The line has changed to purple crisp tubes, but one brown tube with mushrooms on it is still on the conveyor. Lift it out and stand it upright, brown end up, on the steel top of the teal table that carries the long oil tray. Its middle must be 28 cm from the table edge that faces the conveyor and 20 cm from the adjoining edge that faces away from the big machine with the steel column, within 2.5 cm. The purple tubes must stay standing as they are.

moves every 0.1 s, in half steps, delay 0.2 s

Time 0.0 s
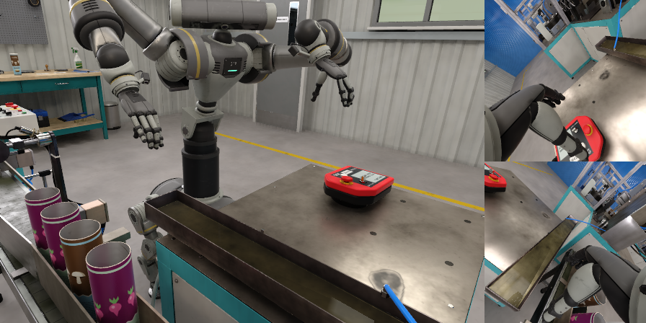C520 R445553432500600500574501433081t513490603i518589604m503590605r489590602l476588586e392456491 L563535472500600500426500567080t513510603i518411604m503410605r489410602l476412586e589506554

hold
R501498496
R503496486495502495500
R506490469489508485500
R508480449482512478500
R508472428477518473500
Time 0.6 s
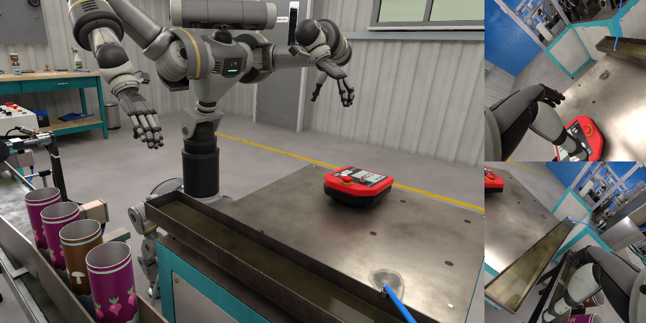C520 R446552429505600496572494431081t513490603i518589604m503590605r489590602l476588586e390458491 L563535472500600500426500567080t513510603i518411604m503410605r489410602l476412586e589506554

R502464409472526468500e466550487
R491460392466534465500
R473458382464542464500e459574480
R457460377466550467500e462582474
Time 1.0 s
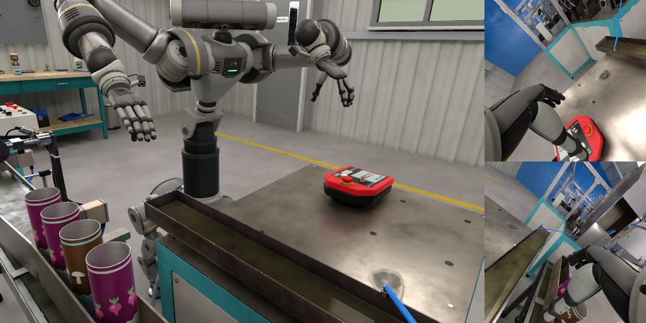C520 R447544409524593473554464424081t513490603i518589604m503590605r489590602l476588586e383469489 L563535472500600500426500567080t513510603i518411604m503410605r489410602l476412586e589506553

R443470376471556472500e470590465
R432488382480562478500e482592460
R427508394491566482500e493590454
R432526411505566487500e502588447
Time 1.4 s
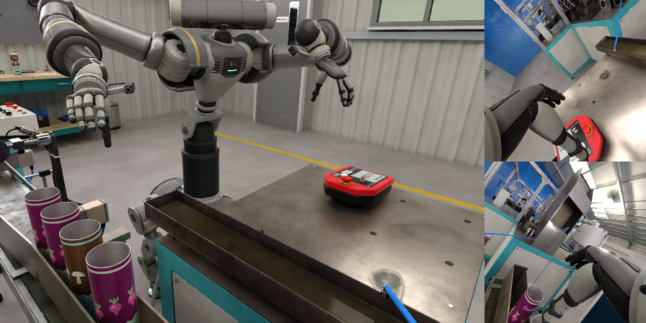C520 R435538382525579444511440421081t513490603i518589604m503590605r489590602l476588586e376487482 L563535472500600500426500567080t513510603i518411604m503410605r489410602l476412586e589506554

R445542430518562491500e513580444
R461552449529554496500e524568444
R484558468539544498500e534556442
R505554485545534499500e538546444
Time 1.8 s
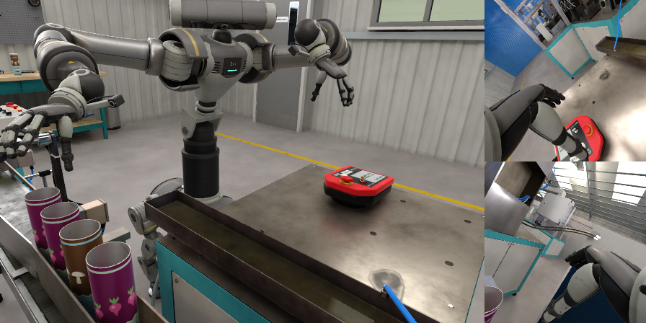C520 R422546366506584447470450419081t513490603i518589604m503590605r489590602l476588586e379504470 L563535472500600500426500567080t513510603i518411604m503410605r489410602l476412586e589506554

R519544498545524499500e538532451
R527532507545514499500e540524453
R534524513541508500500e536516460
R536512513535502499500e533508468
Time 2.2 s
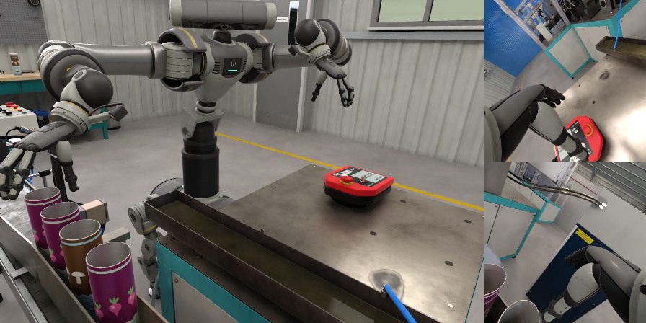C520 R424557366499597478453480414081t513490603i518589604m503590605r489590602l476588586e387512459 L563535472500600500426500567080t513510603i518411604m503410605r489410602l476412586e589506553

R528506514527500499500
R520502510518500500500
R511500504510500500500
hold
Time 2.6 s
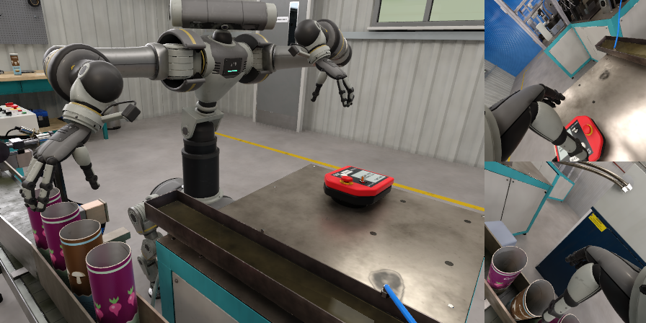C520 R431559369500600498452498412081t513490603i518589604m503590605r489590602l476588586e393513454 L563535472500600500426500567080t513510603i518411604m503410605r489410602l476412586e589506553

R500500500
hold
hold
R502520502
R501540504
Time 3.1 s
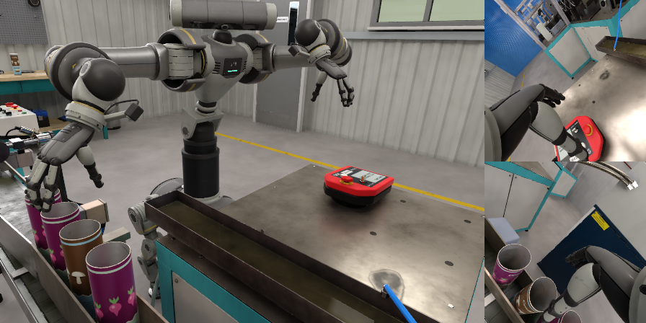C520 R431559369500600500452500412081t513490603i518589604m503590605r489590602l476588586e393513453 L563535472500600500426500567080t513510603i518411604m503410605r489410602l476412586e589506553

R501558504
R501566504
R501562504
R502550500
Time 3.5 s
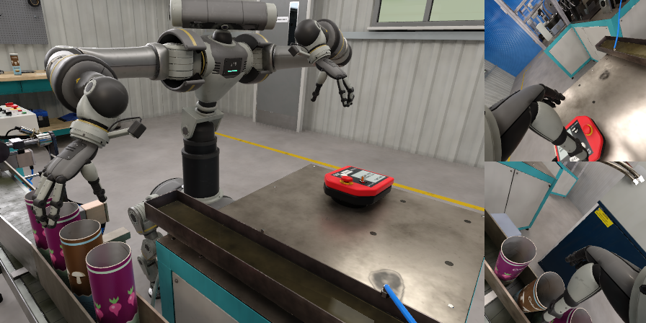C520 R432570370500600500452500412081t513490603i518589604m503590605r489590602l476588586e394514453 L563535472500600500426500567080t513510603i518411604m503410605r489410602l476412586e589506553

R500538500
R500524500
R500512500
R500504500
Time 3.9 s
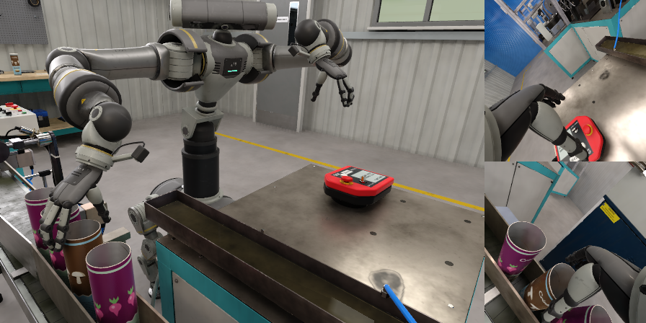C520 R432579371500600500452500412081t513490603i518589604m503590605r489590602l476588586e395515452 L563535472500600500426500567080t513510603i518411604m503410605r489410602l476412586e589506553

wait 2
Rt500502501i500498501m500498500r500498500l500499501
Rt500505501i500495501m500495500r500495500l500497502
Rt500504501m500495500r500495500
Rt500504500i500495500m500495500r500495500l500497502
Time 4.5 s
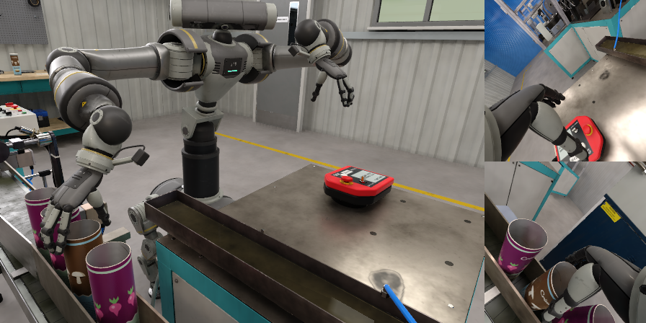C520 R432579371500600500452500412080t513493604i518585605m503586605r490586602l476586587e395515452 L563535472500600500426500567080t513510603i518411604m503410605r489410602l476412586e589506553

Rt500506500i500495500m500495500r500495500l500497502
Ri500495500m500495500r500495500l500496502
Rt500506500i500495500m500495500r500495500l500496502
Rt500506500i500495500m500495500r500495500l500496502
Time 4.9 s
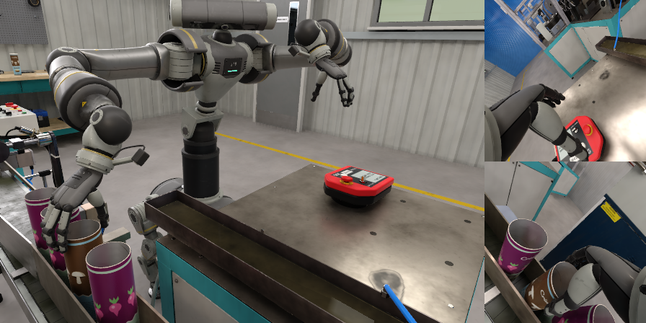C520 R432579371500600500452500412068t513499604i518579605m503580605r490580602l476581589e395515452 L563535472500600500426500567080t513510603i518411604m503410605r489410602l476412586e589506553

Rt500506500i500495500m500495500r500495500l501496502
Rt500506500i500495500m500495500r500495500l501496502
Rt500502500i500499500m500499500r500495500l500495501
Rt500509500i500497500m500499500r500496500l500495501
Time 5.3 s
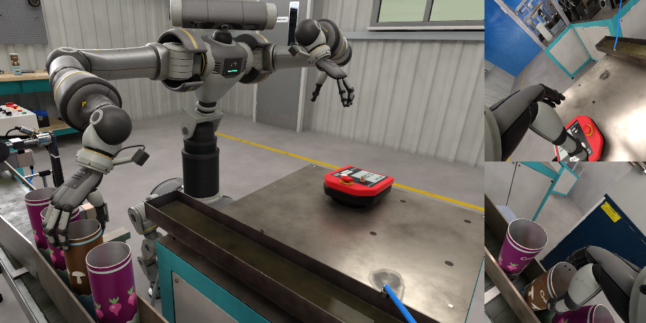C520 R432579371500600500452500412060t513503604i518575605m503576605r490575602l477577591e395515452 L563535472500600500426500567080t513510603i518411604m503410605r489410602l476412586e589506553

Rt500516500i500493500m500497500l500498500
Rt500521499i500491500m500495500
Ri500491500
Ri499489500m500493499r500497500l499502499
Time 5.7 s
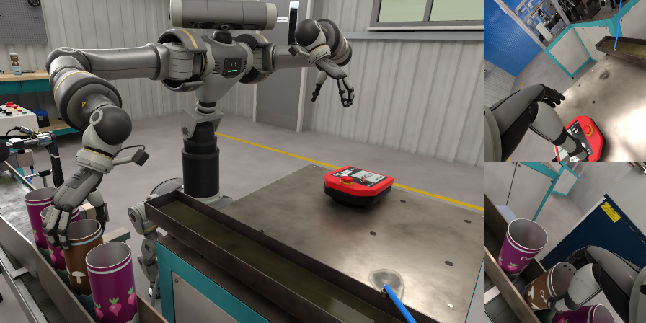C520 R432579371500600500452500412057t513505605i518574605m503576605r489573602l478569593e395515452 L563535472500600500426500567080t513510603i518411604m503410605r489410602l476412586e589506553

Rl499502499
Rl499502499
Ri500490500l499502498
R500496500 L502500502
R500480500 L512500513
R500462500 L523500527
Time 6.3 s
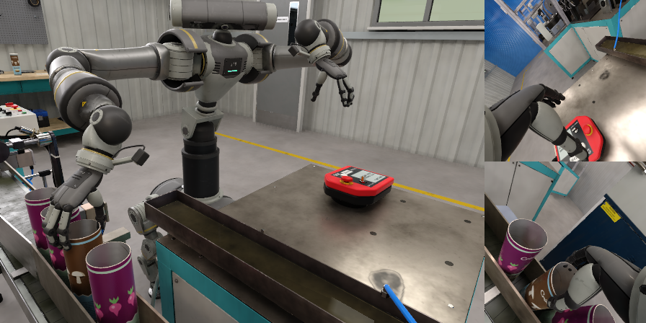C520 R432578370500600500452500412057t513505605i518574605m503576605r489573602l477570592e395515452 L563535472500600500426500567080t513510603i518411604m503410605r489410602l476412586e589506554

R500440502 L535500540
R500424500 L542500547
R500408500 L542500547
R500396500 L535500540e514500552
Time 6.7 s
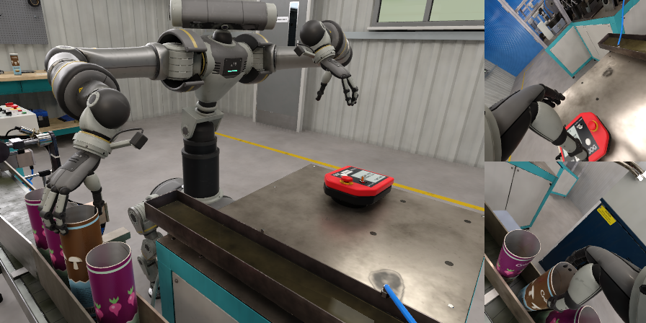C520 R432564370500600500452500412057t513505605i518574605m503576605r489573602l477571591e393514453 L571535481500600500426500567080t513510603i518411604m503410605r489410602l476412586e593507563

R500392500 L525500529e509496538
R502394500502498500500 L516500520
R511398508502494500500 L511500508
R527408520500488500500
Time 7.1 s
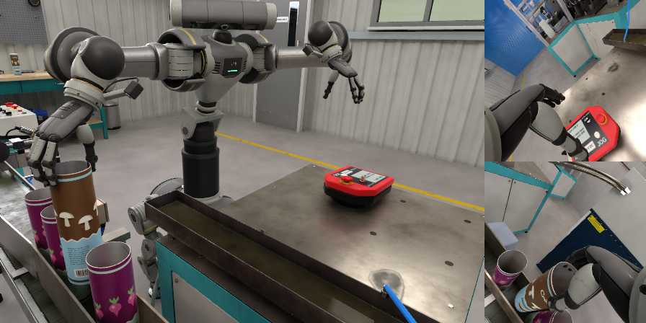C520 R432544371500600500453500412057t513505605i518574605m503576605r489573602l477571591e393512453 L576535486500600500426500567080t513510603i518411604m503410605r489410602l476412586e595508572

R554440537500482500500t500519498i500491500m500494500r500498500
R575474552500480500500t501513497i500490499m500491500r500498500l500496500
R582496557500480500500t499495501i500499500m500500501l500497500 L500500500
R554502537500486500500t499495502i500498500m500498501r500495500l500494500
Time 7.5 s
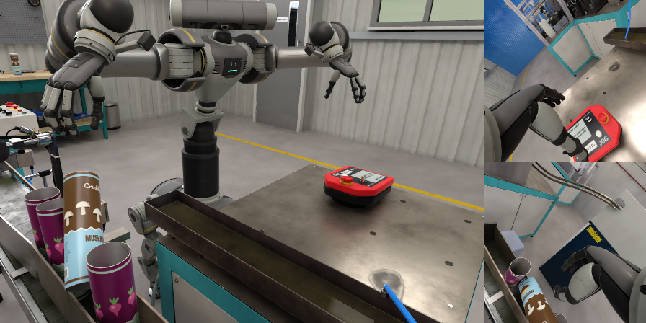C520 R445530380500600500465500406022t514528602i518559605m503566605r489570602l477569591e395511452 L577535487500600500426500567080t513510603i518411604m503410605r489410602l476412586e595508572

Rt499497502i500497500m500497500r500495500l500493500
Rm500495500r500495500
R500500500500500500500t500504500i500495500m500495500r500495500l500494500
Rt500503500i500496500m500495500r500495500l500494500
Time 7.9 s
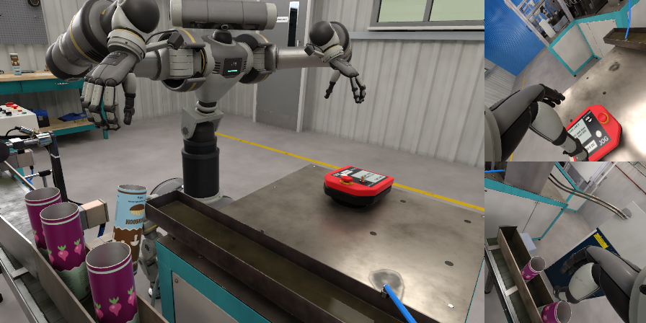C520 R449530383500600500469500405024t513523605i517557605m503564605r489565602l477562591e396511451 L576535487500600500426500567080t513510603i518411604m503410605r489410602l476412586e595508572

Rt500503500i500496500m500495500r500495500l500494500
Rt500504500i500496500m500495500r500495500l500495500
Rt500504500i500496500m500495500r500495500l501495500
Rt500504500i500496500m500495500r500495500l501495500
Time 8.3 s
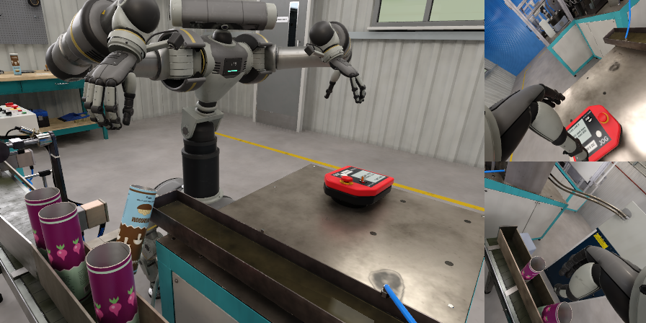C520 R449530383500600500470500405014t513528605i517551605m503557605r489558602l476554591e396511451 L577535487500600500426500567080t513510603i518411604m503410605r489410602l476412586e595508572

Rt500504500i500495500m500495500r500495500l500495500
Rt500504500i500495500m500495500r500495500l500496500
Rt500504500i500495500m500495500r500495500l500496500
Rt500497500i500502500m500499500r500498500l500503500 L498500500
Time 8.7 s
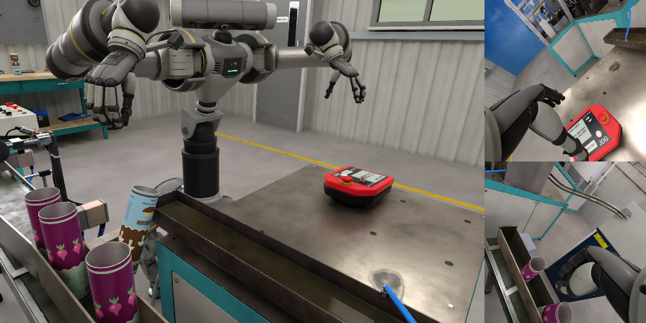C520 R449530383500600500470500405004t513532605i517547605m503551605r489553602l477549591e396511451 L577535487500600500426500567080t513510603i518411604m503410605r489410602l476412586e595508572

R499504506500494502500t500492500i500508500m500504500r500503500l500507500 L493504496499506494500
R500510512501486504500t500488500i500512500m500508500r500507500l500509500 L483508495498512487500
R500514518501480504500t500488500i500513500m500510500r500510500l500509501 L475510491497516483500
R500516522501476504500t500488500i500512500m500511500r500510500l500512500 L472512488496518479500
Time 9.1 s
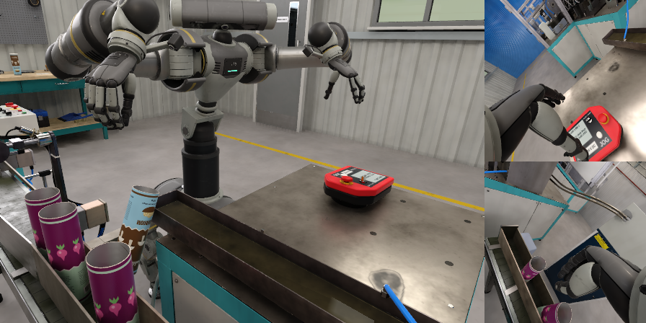C520 R449531384498600500474500403014t513526605i518552605m503553605r489554602l477554591e394511452 L575536486504600499429504570080t513510603i518411604m503410605r489410602l476412586e595508571

R499518526501474506500t500488500i500512500m500511500r500511500l500511500 L465516489495522475500
R498520528500472508500t500488500i500511500m500511500r500511500l500513500 L462518488496524471500
R500522529500470508500t500489500i500511500m500511500r500512500l501510500 L462518486496524471500
R500522529503470507500t500489500i500511500m500511500r500511500l501508499 L464518487495524473500
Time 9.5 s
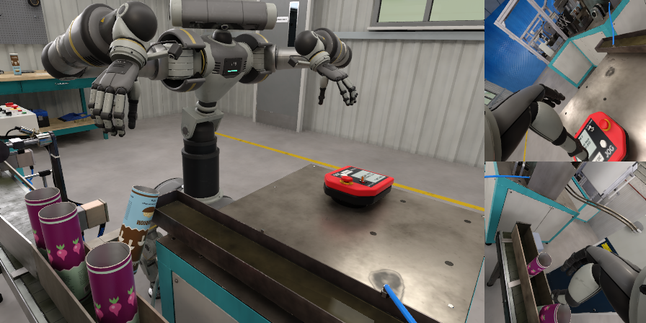C520 R449536390493600499496499400046t513510605i518569605m503569605r489569602l476572592e389511457 L567539483525597493445520581080t513510603i518411604m503410605r489410602l476412586e594509568

R500522529503470507500t500489500i500511500m500511500r500511500l500509497 L464518487495524473500
R498520530500470508500t500488500i500510500m500511500r500511500l500508497 L464518489496524471500e493498476
R500522531500468508500t500489499i500510499m500511500r500511500l500507497 L462518488496524471500e493498476
R500522531502468509500t500492499i500507499m500508500l500507496 L464518487495524473500e493502476
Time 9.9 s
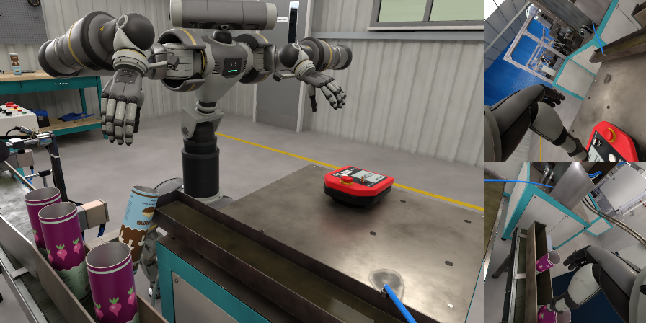C520 R449540397487599498519500402075t513496605i518583606m503583606r489584603l477582589e384510462 L560543480543589484467533588080t513510603i518411604m503410605r489410602l476412586e593509563

R500522529502470509500i500504499r500505499 L464520487495526473500e493504476
R500522529503470507500l499504498 L464520487495526473500
R498520530503470507500 L464518489493524472500
R498520530501470506500 L464518489494524470500
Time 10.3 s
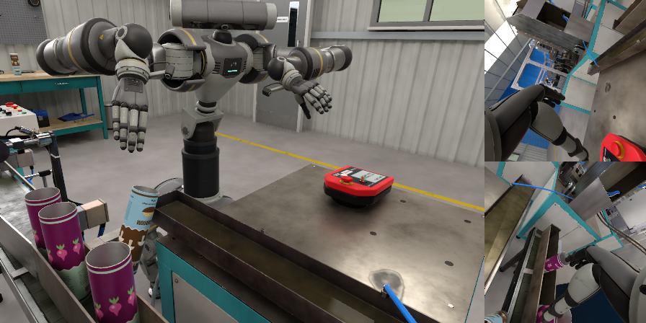C520 R449545402482598496539503408081t513490603i518589604m503589606r489590602l477585587e381510467 L553546477555579472489540591080t513510603i518411604m503410605r489410602l476412586e591510557

R500522531500470508500e486506520 L465520489496524471500
R500522531502468509500 L466520487495524473500
R500522529503468507500 L466520487495524473500
R498522530500470508500 L465522489495524473500e487498473
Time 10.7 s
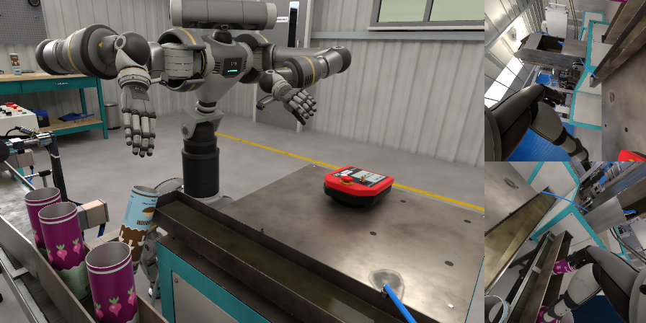C520 R449549409478597492559507420081t513490603i518589604m503589606r489591602l476588586e377510472 L546549474565564458514544589080t513510603i518411604m503410605r489410602l476412586e588511552

R500522531500470508500 L465520489496526471500e487496473
R498522530503470507500 L466518487496524471500e487498475
R500522531503470507500 L468520487495524473500e487500475
R498520530500470508500 L466520487495524473500
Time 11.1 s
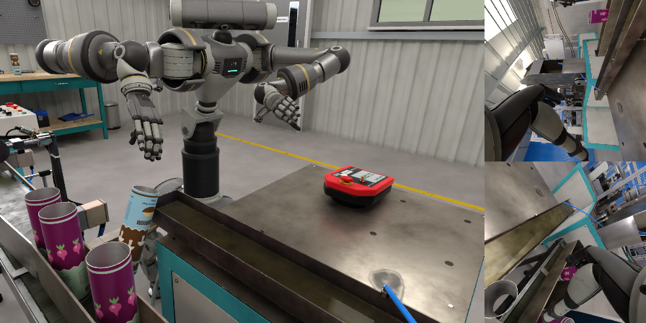C520 R448554415475596488575512435081t513490603i518589604m503589606r489591602l476588586e375510476 L539553471568548444540541582080t513510603i518411604m503410605r489410602l476412586e585511546

R500522531500468508500 L468520487496524471500e489508482
R500522529502468509500 L468520487496526471500e493524493
R498522530502470509500 L467520489495524473500e496530497
R500522531502470509500 L468520487495524473500e500536500
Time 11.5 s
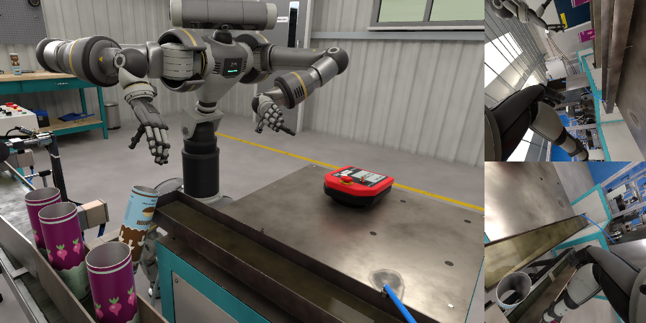C520 R448559422472594482588517455081t513490603i518589604m503589606r489591602l476588586e373509479 L531557468564531430562532571080t513510603i518411604m503410605r489410602l476412586e583514542

R500522531503470507500 L468520487496524471500e503542507
R498522530501470506500 L470520488496524471500e501534504
R498520530501470506500 L470518488495526473500e499528504
R498520528502472509500 L468518487495526473500e498520502
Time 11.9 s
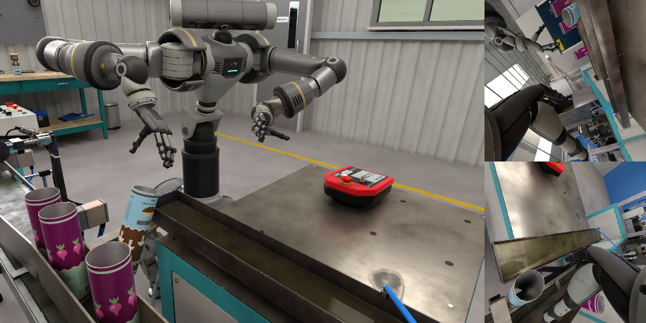C520 R448563428472593477594523476081t513490603i518589604m503589606r489591602l476588586e372508482 L524561465556515418579519558080t513510603i518411604m503410605r489410602l476412586e583521542

R499518524502474509500 L474518489497522475500e498518502
R500514520501478506500 L477514491498518479500e499520504
R499512516499484504500 L483510493497514485500e501520504
R500510512502488502500 L489508494498510489500e499512504
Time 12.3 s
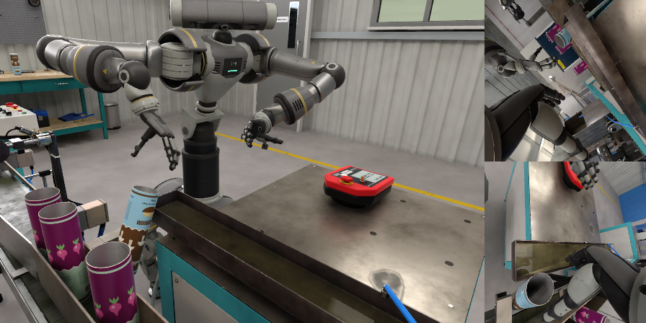C520 R448567434471592472596528495081t513490603i518589604m503589606r489591602l476588586e372507483 L517564462543503410590504543080t513510603i518411604m503410605r489410602l476412586e582526543

L493504496499506494500e500506502
R500500502500498500500
hold
R500500500 L502500500
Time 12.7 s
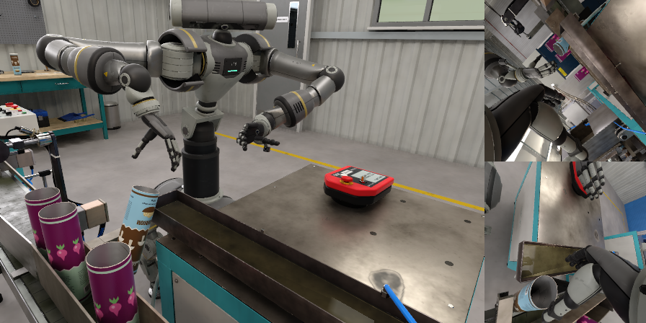C520 R448568435472591471596529501081t513490603i518589604m503589606r489591602l476588586e372507483 L515565461539500408592500539080t513510603i518411604m503410605r489410602l476412586e582528543

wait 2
R495518495
R488538487
R483556482
R480564478
